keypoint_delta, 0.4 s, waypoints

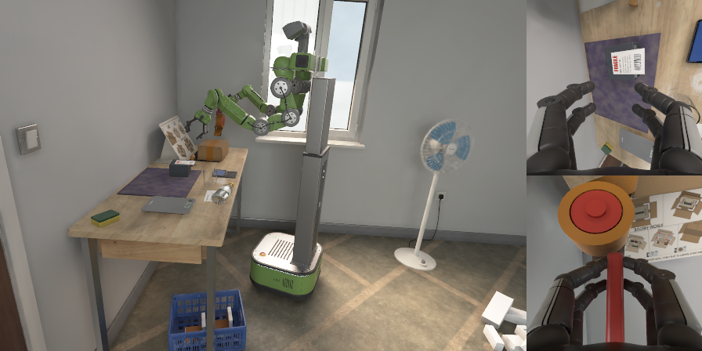R -315 323 2460, -80 59 2, -11 -11 -99, 15, tips 19 -14 146, 18 18 147, -18 16 146, -18 -15 145. L -382 384 1790, -50 87 4, 86 50 -7, 55, tips 18 36 147, 18 -35 146, -18 -35 147, -18 36 147. Base. Camera 657, 2 33 95, 100 -6 0

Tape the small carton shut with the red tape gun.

R502509518499499485502502514t499525486i501466483m501466482r501533481 L500500500505502499497497499t500500500i500500500m500500499r500500500 B500500500
